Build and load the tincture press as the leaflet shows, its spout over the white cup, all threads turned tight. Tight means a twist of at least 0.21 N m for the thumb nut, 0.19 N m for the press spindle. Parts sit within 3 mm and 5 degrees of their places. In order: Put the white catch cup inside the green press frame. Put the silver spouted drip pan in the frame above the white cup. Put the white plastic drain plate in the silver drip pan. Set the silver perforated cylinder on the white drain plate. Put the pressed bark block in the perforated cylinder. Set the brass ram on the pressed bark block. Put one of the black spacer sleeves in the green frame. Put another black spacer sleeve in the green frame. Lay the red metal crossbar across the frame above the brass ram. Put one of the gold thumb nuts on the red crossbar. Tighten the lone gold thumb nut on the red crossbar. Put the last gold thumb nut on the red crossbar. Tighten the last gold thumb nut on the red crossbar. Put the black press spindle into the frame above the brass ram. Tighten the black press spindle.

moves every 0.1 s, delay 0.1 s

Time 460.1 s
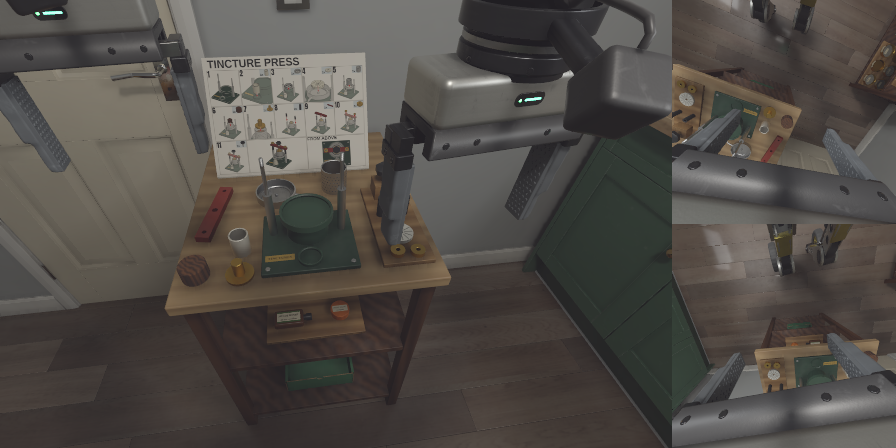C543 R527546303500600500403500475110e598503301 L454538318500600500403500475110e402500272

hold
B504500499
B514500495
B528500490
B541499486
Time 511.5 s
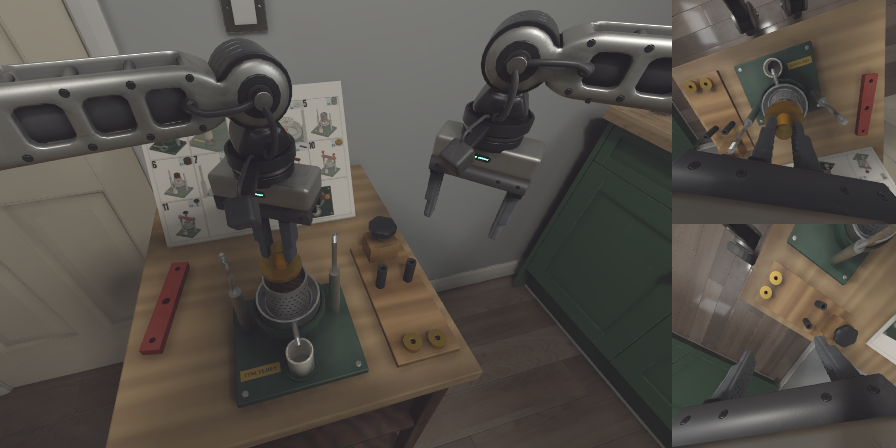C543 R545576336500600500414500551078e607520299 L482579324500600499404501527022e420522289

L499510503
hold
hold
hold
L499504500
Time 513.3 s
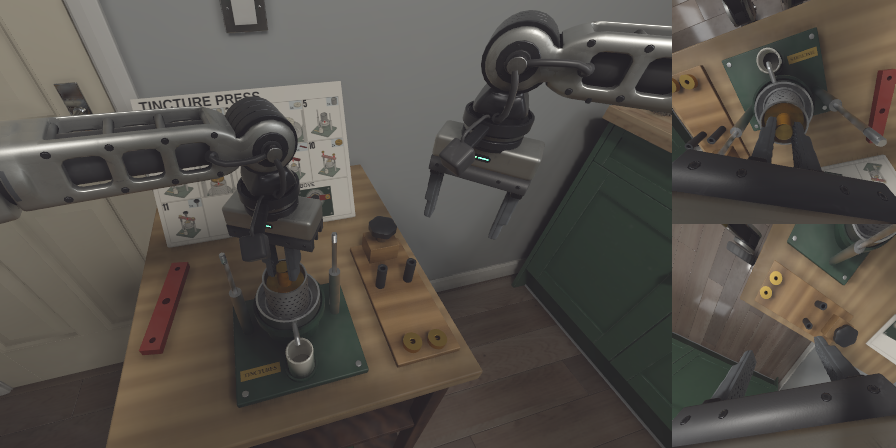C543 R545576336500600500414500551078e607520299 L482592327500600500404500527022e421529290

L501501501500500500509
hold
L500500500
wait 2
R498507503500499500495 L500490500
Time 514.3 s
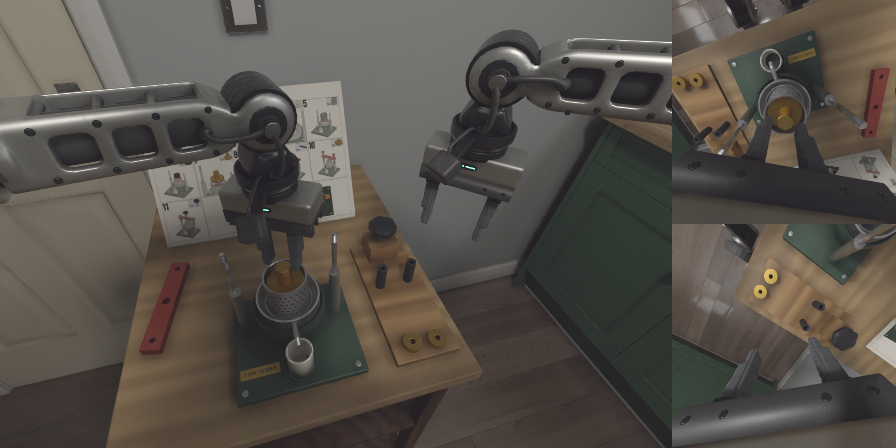C543 R543582339500600500414500550063e604521301 L483584327500600500404500527031e421525290

R486541518500500500487 L480460492
R488540516 L466475487
R491538513501500500494 L455491482
R494529508 L451502480e457500473
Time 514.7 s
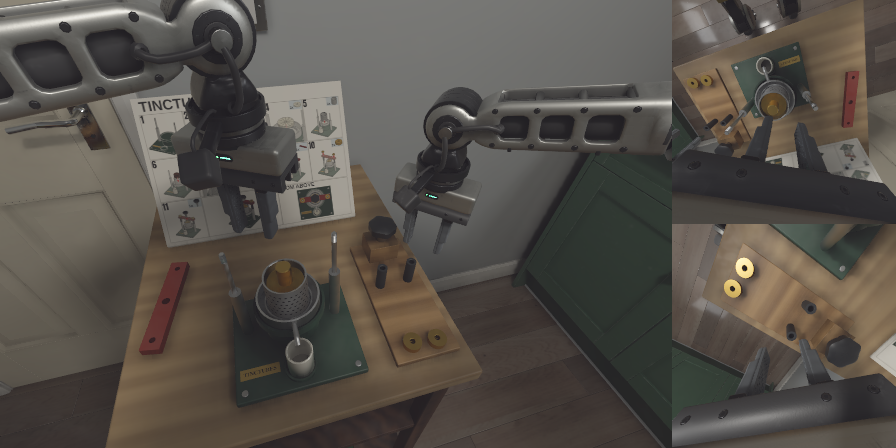C543 R537599346500600499414500550040e596527309 L474567324500600500404500527031e413517285

R497519503 L451507480e459502470
R500509501 L452509480
R500503500 L452510480
L451510481
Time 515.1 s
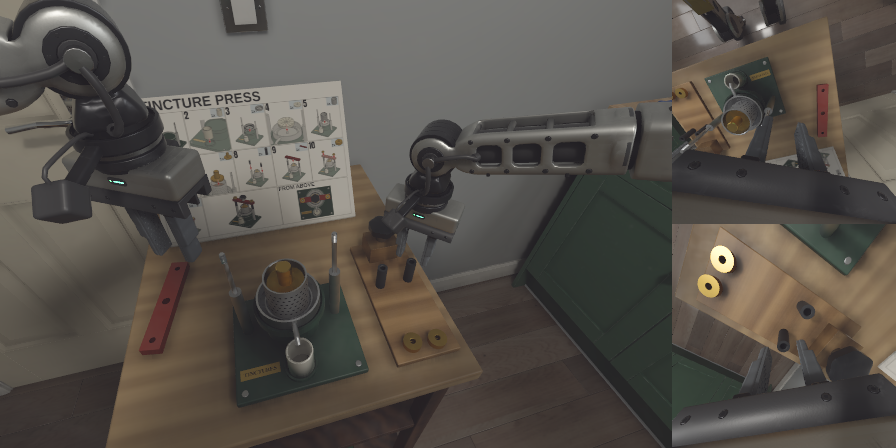C543 R536609349500600500414500550034e593531311 L452569315501600501404500527031e394519272

L451509481
L454509482
L458508483
L468506487
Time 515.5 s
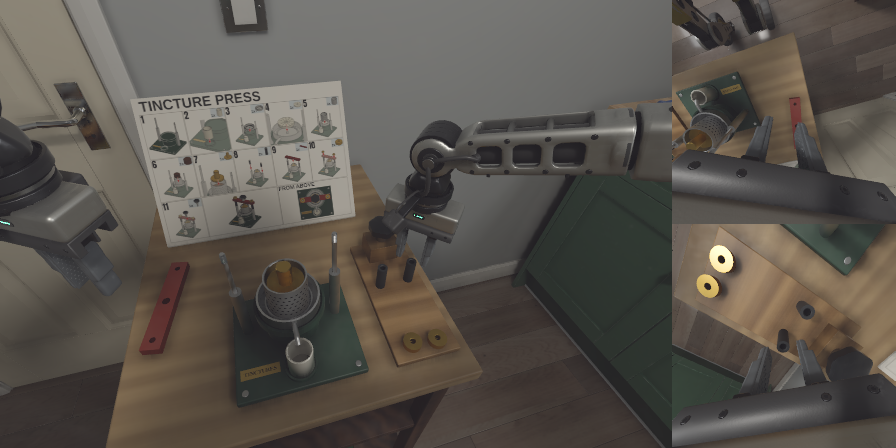C543 R536609349500600500414500550034e593531311 L431574307501600500404501527031e381523255

L479504492
L490502496e498497493
hold
hold
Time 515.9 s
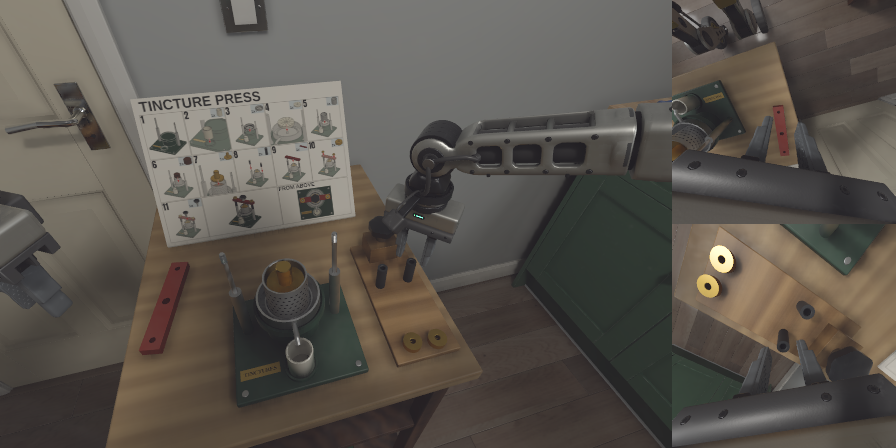C543 R536609349500600500414500550034e593531311 L421576303500600500404500527031e377524246

hold
hold
R500502500
R501504500
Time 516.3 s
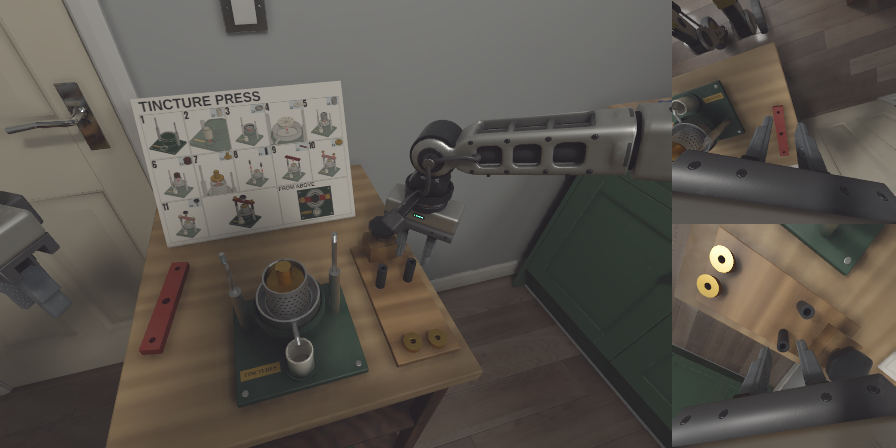C543 R536609349500600500414500550034e593531311 L421576303500600500404500527031e377524246

R501506500
R501506500
R500505500
R500505500
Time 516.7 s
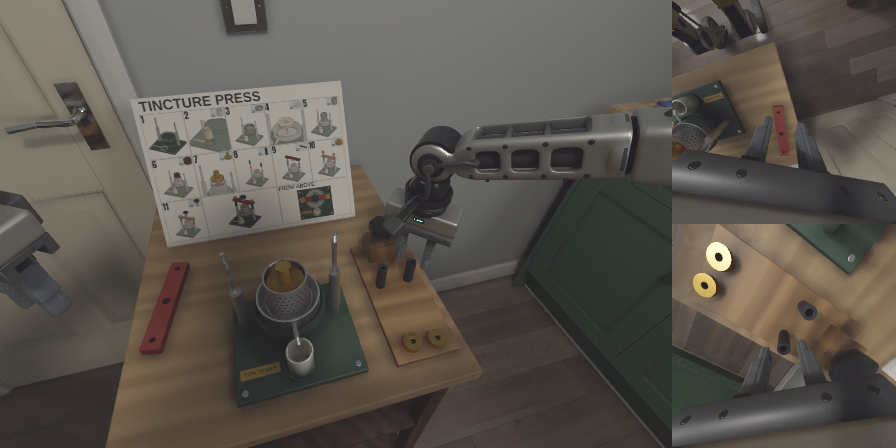C543 R536611349500600500414500550034e593532311 L421576303500600500404500527031e377524246

R500506500
R500506500
R500505500
R500505500
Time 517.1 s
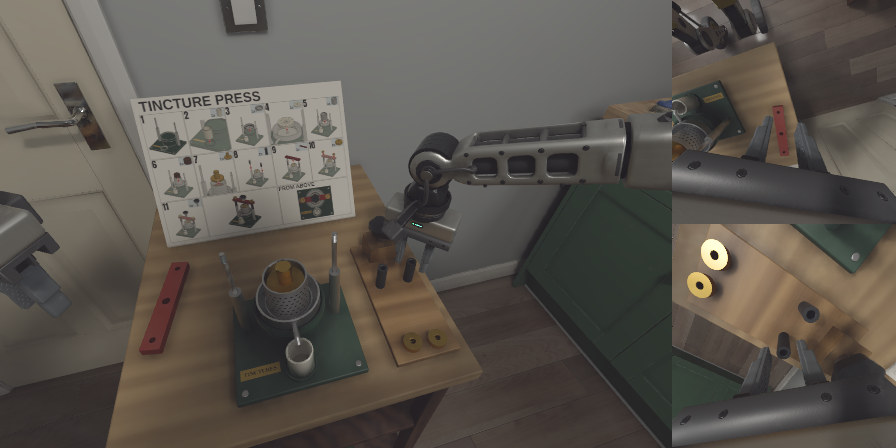C543 R536613349500600500414500550034e592533311 L421576303500600500404500527031e377524246

R500505500
R500505500
hold
R500501500
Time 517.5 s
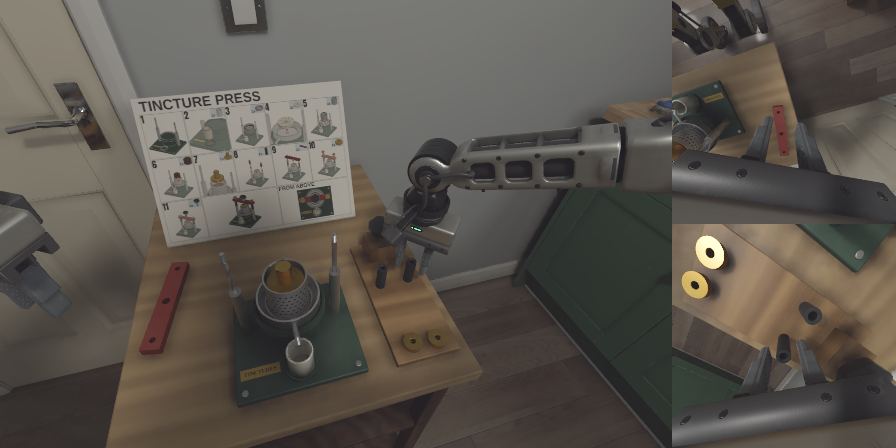C543 R536615349500600500414500551034e592534311 L421576303500600500404500527031e377524246

R500500500500500500475
hold
hold
hold
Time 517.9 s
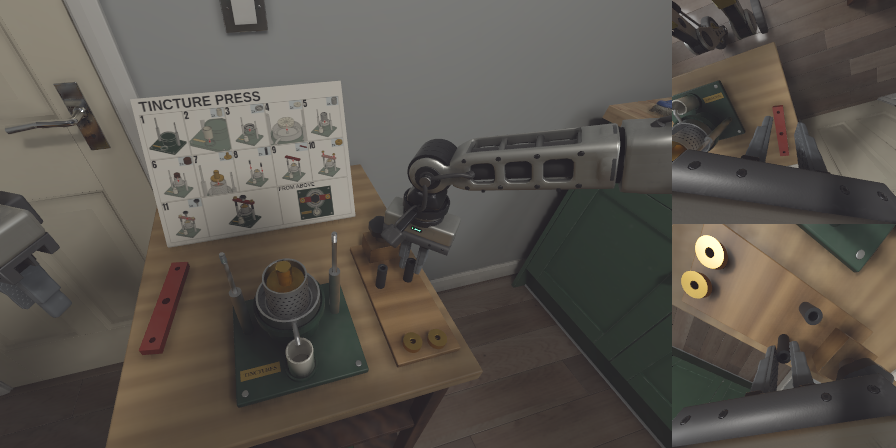C543 R536616349500600500414500550017e592534311 L421576303500600500404500527031e377524246

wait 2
R500493500
R500485500e501490500
R500480500
R500477500
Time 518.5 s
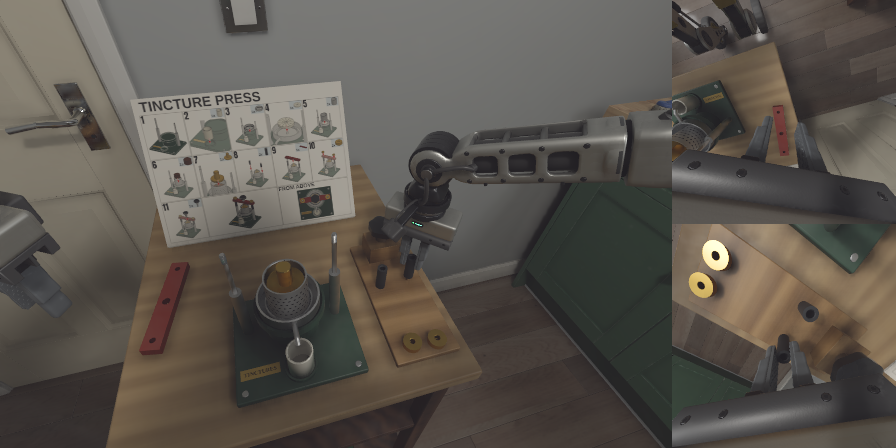C543 R536612349500600500414500550017e592533311 L421576303500600500404500527031e377524246

R500470500
R500462500
R500455500
R499451499
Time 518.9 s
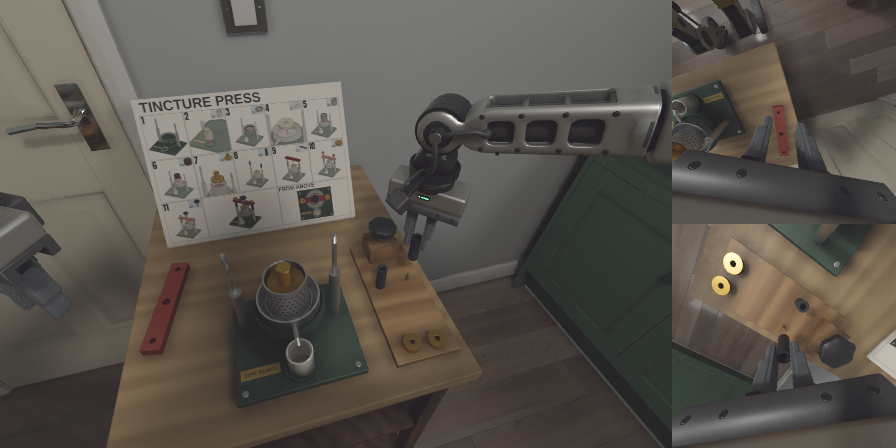C543 R536597349500600500414500551017e594527310 L421576303500600500404500527031e377524246

R494451498
R487453495
R476459491e485480506
R467466488e478480509
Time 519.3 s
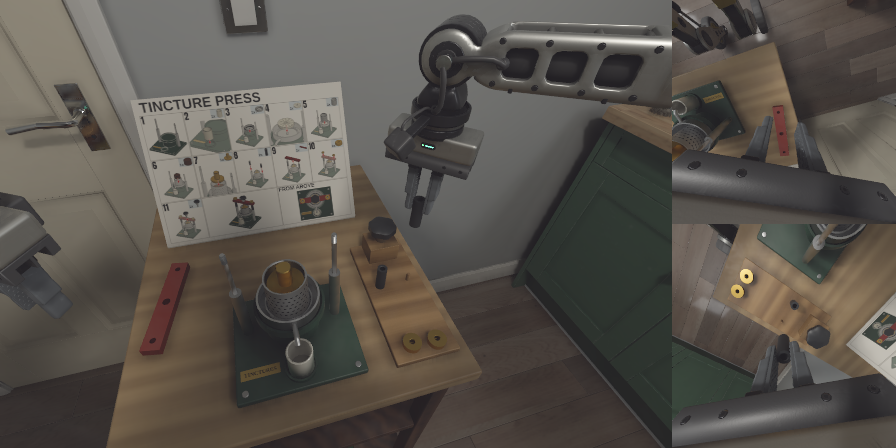C543 R532576347500600500414500551017e594520309 L421576303500600500404500527031e377524246

R460476485e473484511
R456484484
R454488483
R454489483
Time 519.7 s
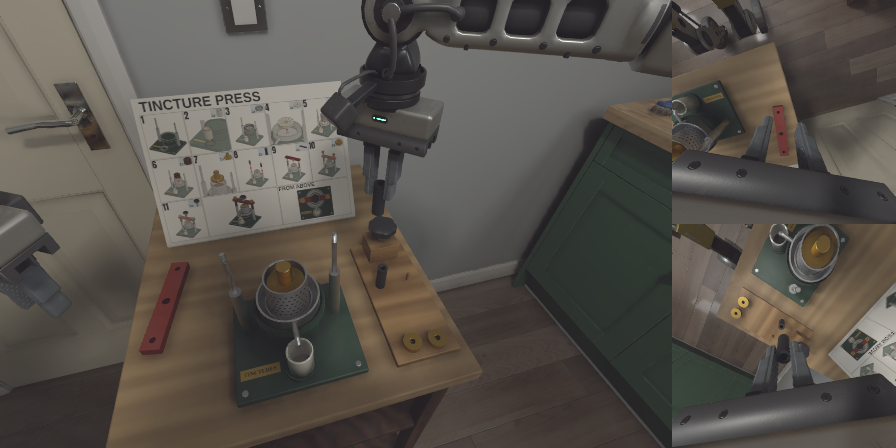C543 R514566341500600500414500550017e583512314 L421576303500600500404500527031e377524246

R454491483
R453491482
R453490483
R453490483e458490501
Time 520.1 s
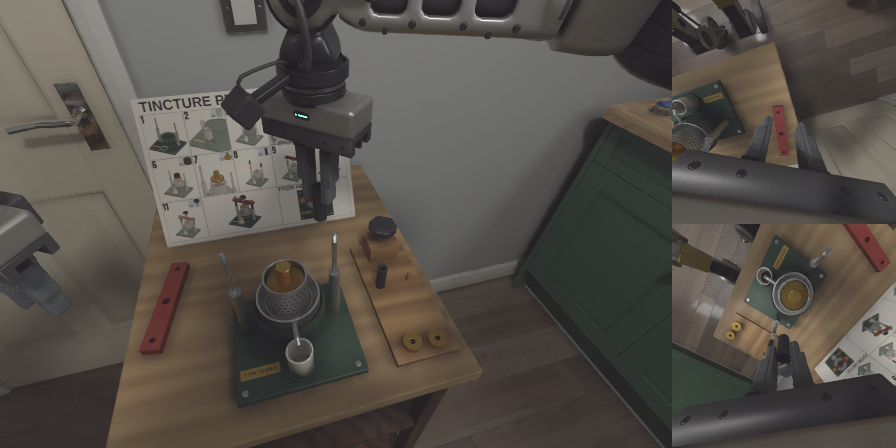C543 R493562333501600500414500551017e566509318 L421576303500600500404500527031e377524246

R453492482e457490498
R454494483
R457501484
R463508486
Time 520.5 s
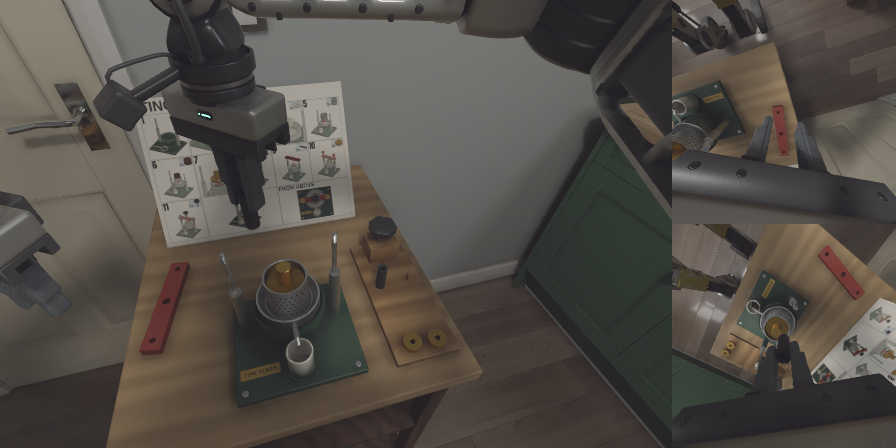C543 R473559326501600500414500551017e547506318 L421576303500600500404500527031e377524246

R477513491
R490515497
R498510500
hold
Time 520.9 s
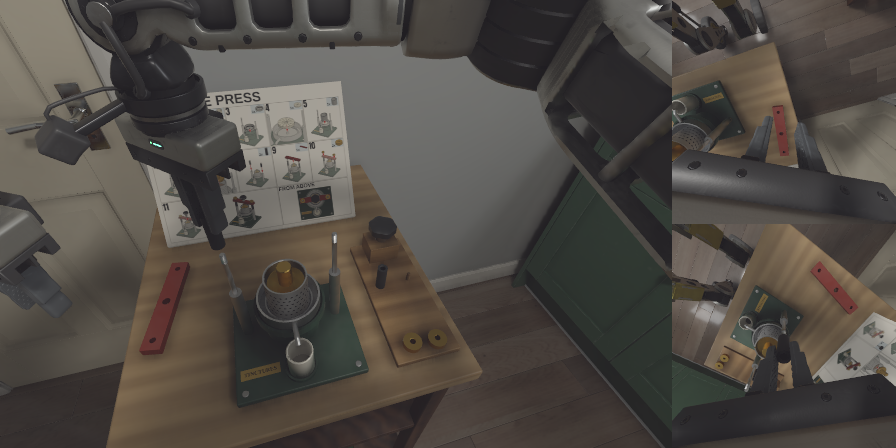C543 R464564323500600500414500551017e536508317 L421576303500600500404500527031e377524246

hold
hold
R501505500
R501510500
R500510500
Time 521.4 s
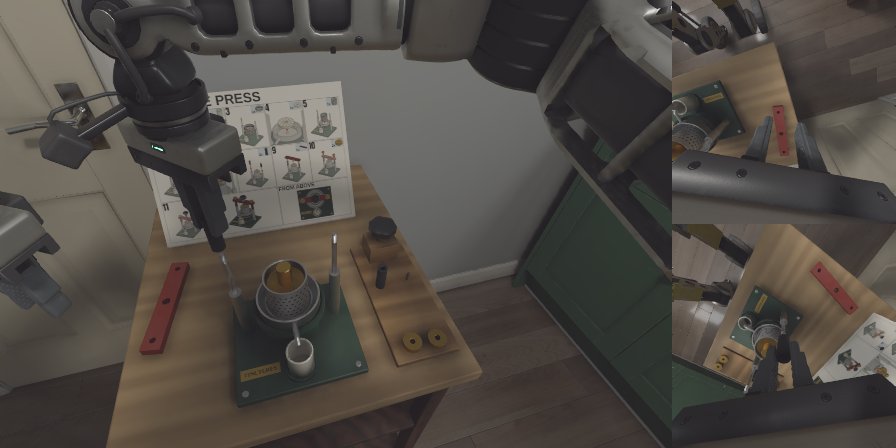C543 R464565323500600500414500550017e536509317 L421576303500600500404500527031e377524246

R500509500
R500512500
R500517500
R500520500
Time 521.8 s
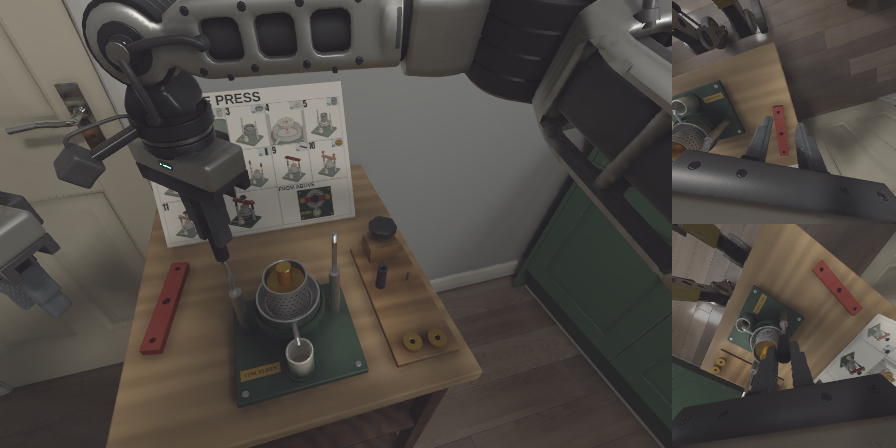C543 R464570323500600500414500551017e536511318 L421576303500600500404500527031e377524246

R500521500
R500522500
R500523500
R500522500
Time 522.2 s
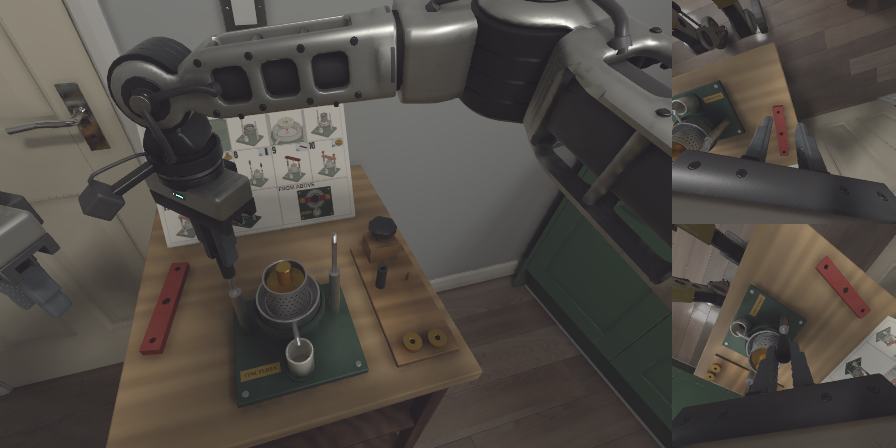C543 R464579323500600500414500551017e536516319 L421576303500600500404500527031e377524246

R500520500
R500515500
R500508500
R500503500
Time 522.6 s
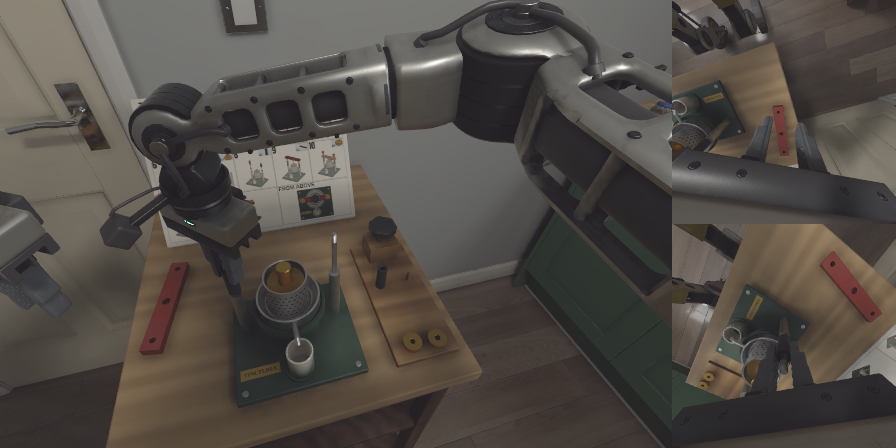C543 R464588323500600500414500550017e535520319 L421576303500600500404500527031e377524246

hold
hold
R500500500500500500511
hold
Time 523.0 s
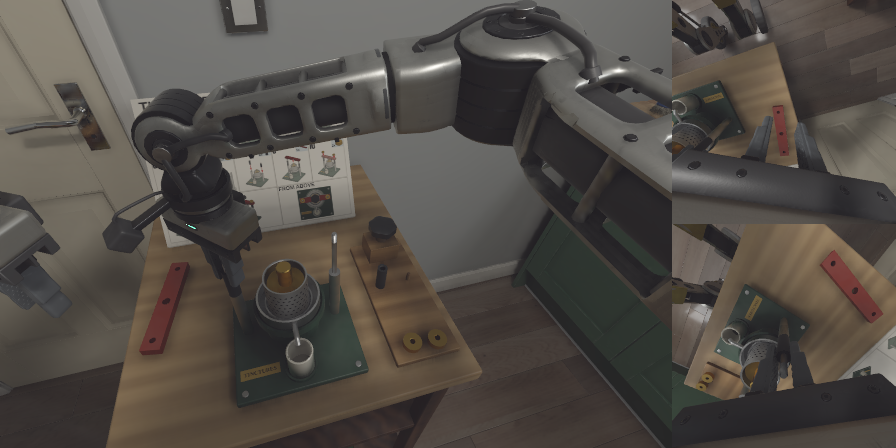C543 R464589323500600500414500550017e535521319 L421576303500600500404500527031e377524246

hold
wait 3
R500490500
R500480500
R500471500
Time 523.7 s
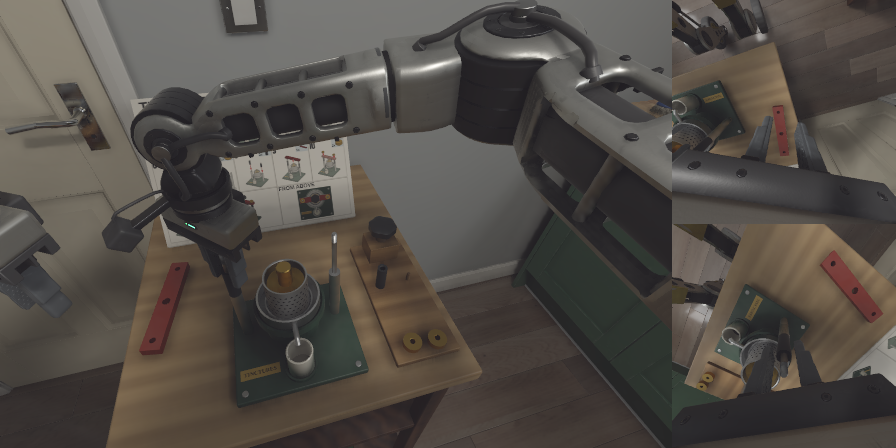C543 R464587323500600500414500550028e535520319 L421576303500600500404500527031e377524246

R501466501
R505464506500498500500e506479497
R512467513500496500500
R523478525500496500500
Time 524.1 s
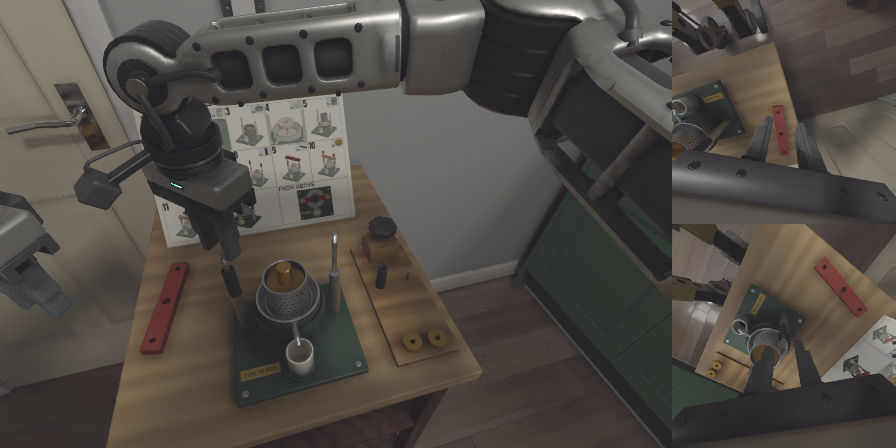C543 R465573324500600500413500549028e537513318 L421576303500600500404500527031e377524246

R532491535500497500503
R538499538500497500500
R540504535500496500500
R544509528500495499500
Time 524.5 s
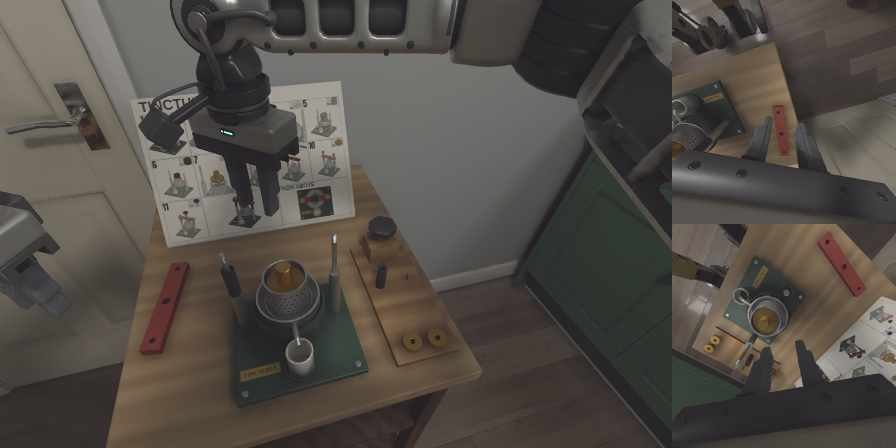C543 R478567337500600500411499545031e549511319 L421576303500600500404500527031e377524246

R547514521500496499500
R549518512500496500500
R549522505500496500500
R546527500500496500500e541509492
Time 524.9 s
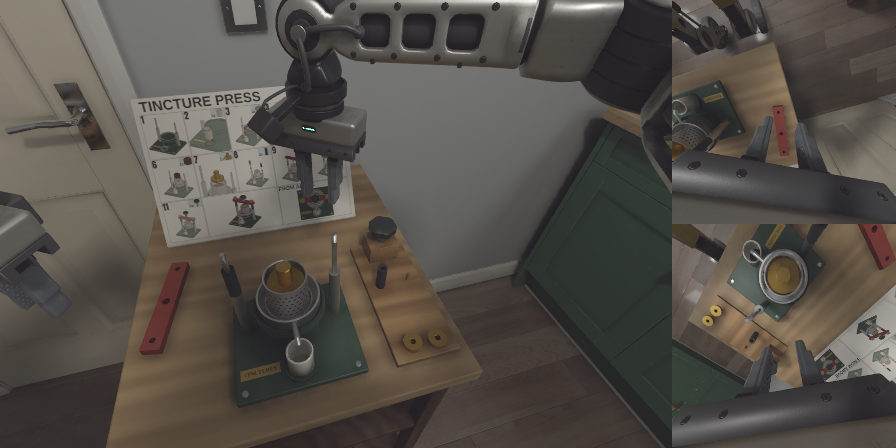C543 R499573346500600500408500539031e566515319 L421576303500600500404500527031e377524246

R542532498500496500503
R535539498500496500500
R527545498500496499500
R517547499500496499500
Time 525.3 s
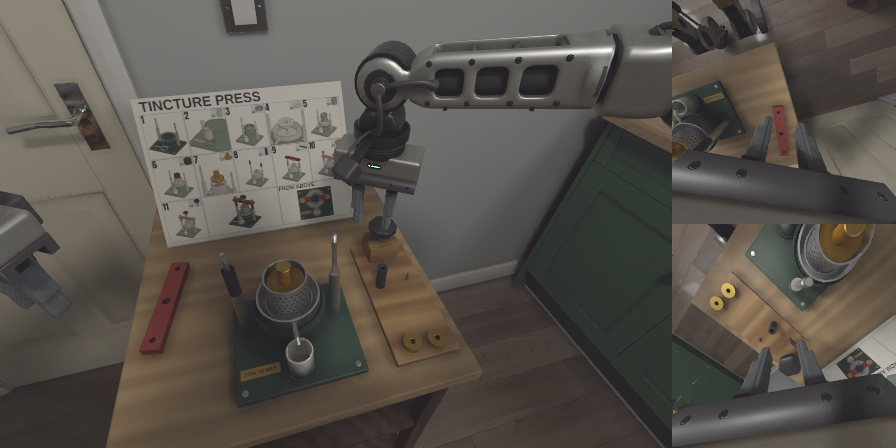C543 R517587346499600500406499533034e582521316 L421576303500600500404500527031e377524246

R509546499500496500500
R504536500500497500500
R501523500
R500511500
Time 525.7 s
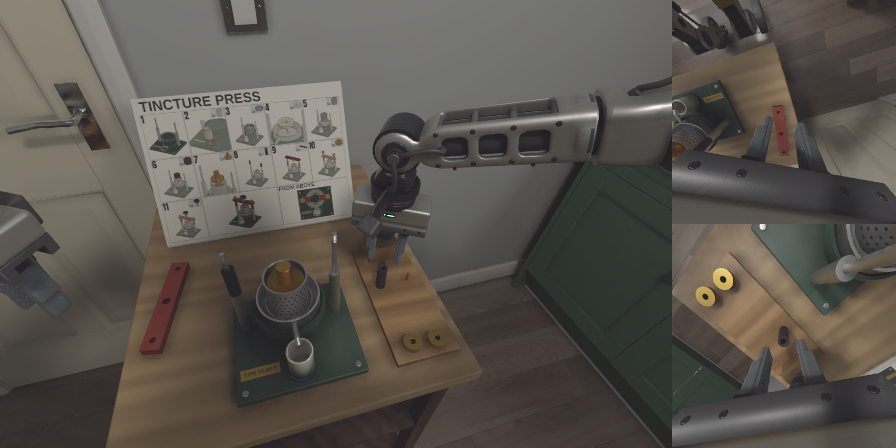C543 R522606345500600500404500527034e584530315 L421576303500600500404500527031e377524246

R500504500500500500500
R500500500
hold
hold
hold
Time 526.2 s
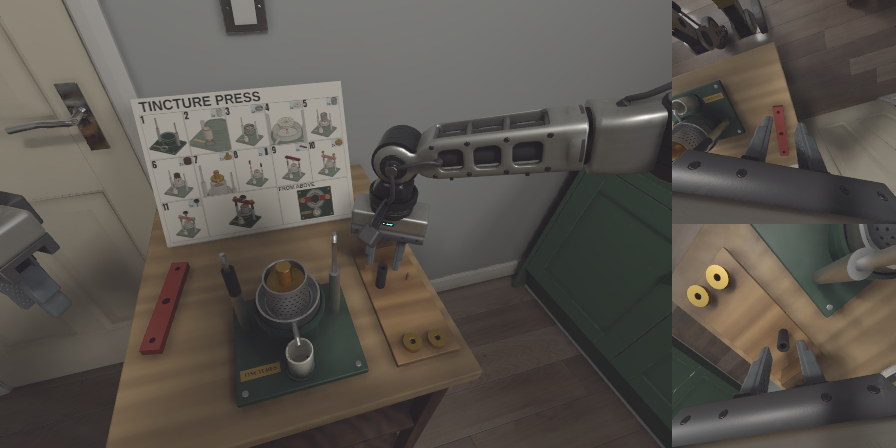C543 R522609345500600500404500527034e584531315 L421576303500600500404500527031e377524246

R500501500
R501503500
R501505500
R501506500
R500506500
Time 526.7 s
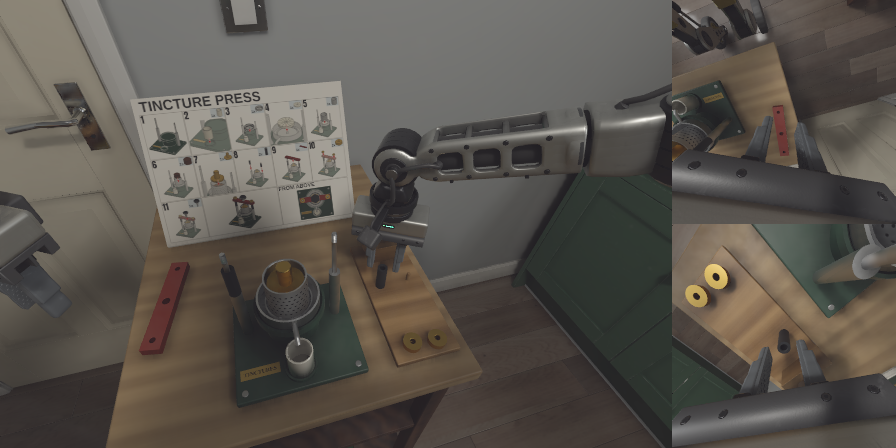C543 R522610345500600500404500527034e584531315 L421576303500600500404500527031e377524246

R500505500
R500505500
R500505500
R500505500
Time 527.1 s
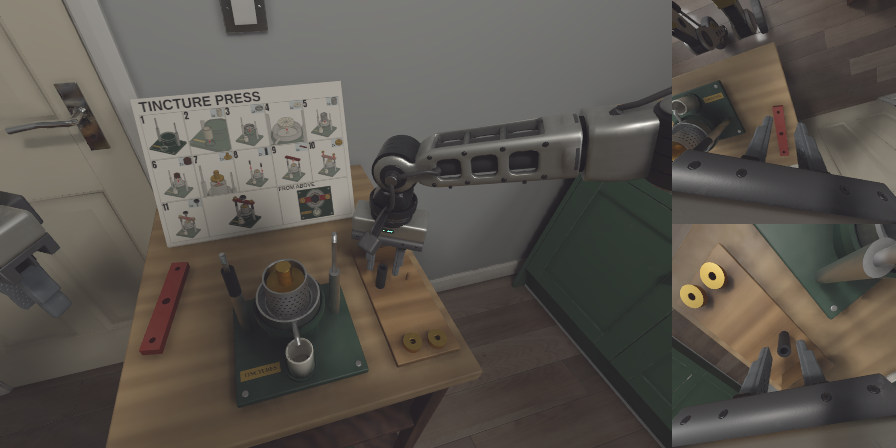C543 R522613345500600500404500527034e583533316 L421576303500600500404500527031e377524246

R500505500
R499506500
R499505500
R500504500
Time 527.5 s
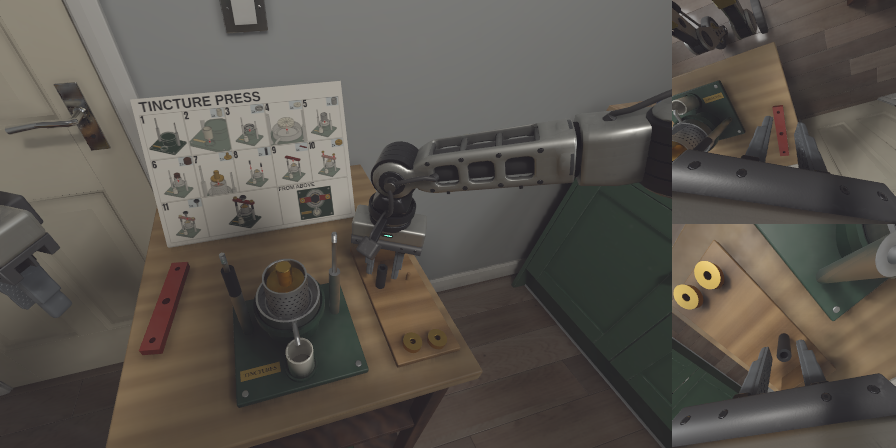C543 R522615345500600500404500527034e583534316 L421576303500600500404500527031e377524246

hold
hold
R500500500500500500476
hold
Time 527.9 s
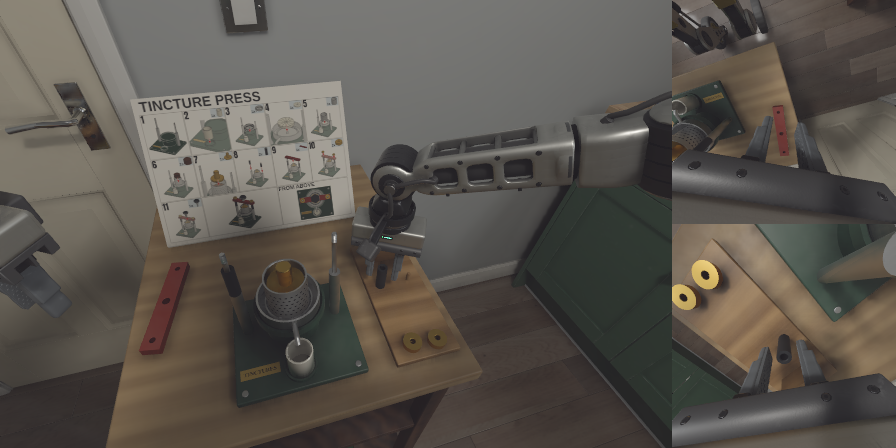C543 R522616345500600500404500527034e583534316 L421576303500600500404500527031e377524246

hold
hold
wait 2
R500492500
R500483500
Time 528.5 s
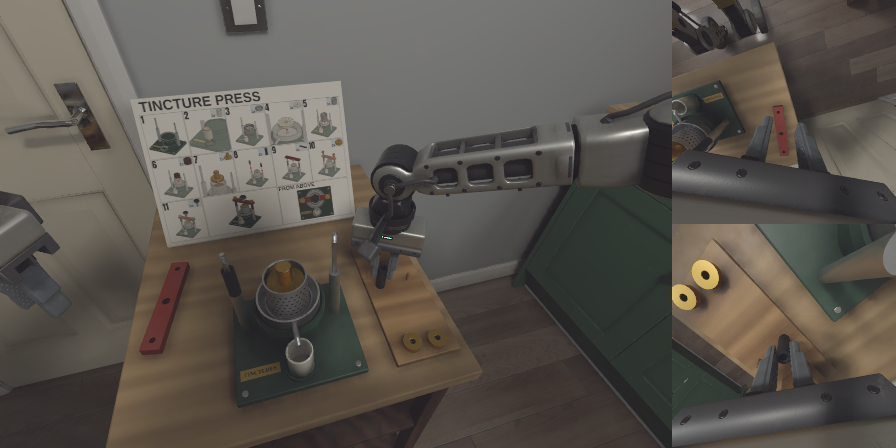C543 R522615345500600500404500527017e583534316 L421576303500600500404500527031e377524246

R500477500
R500474500e504486499
R500466500e504481498
R500456500
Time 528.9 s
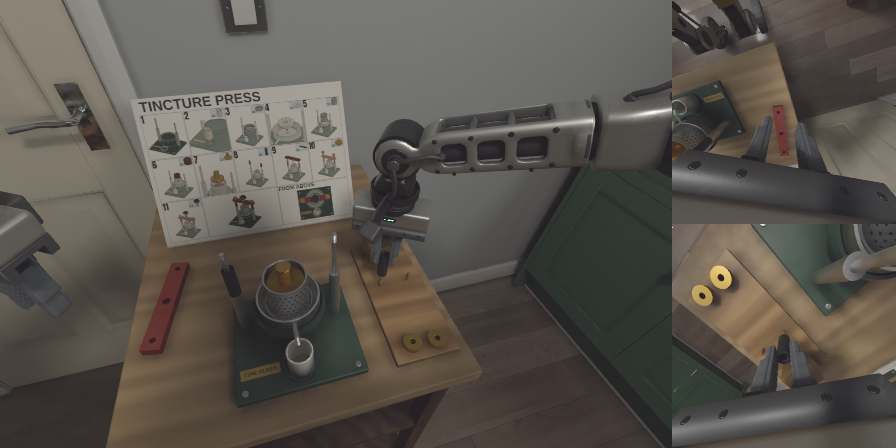C543 R522605345500600500404500527017e584530315 L421576303500600500404500527031e377524246

R500450500
R500447500
R498446498
R493447495
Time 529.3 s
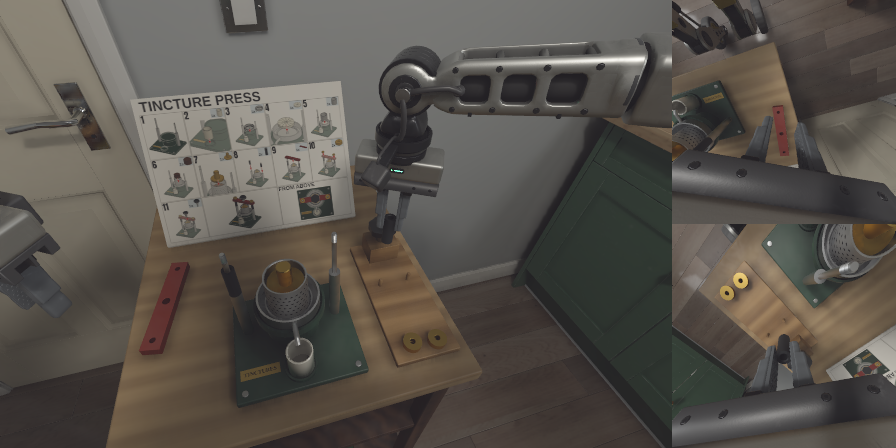C543 R522583345500600500404500527017e587521314 L421576303500600500404500527031e377524246

R483454489e488477501
R473463484
R463478478
R460493476
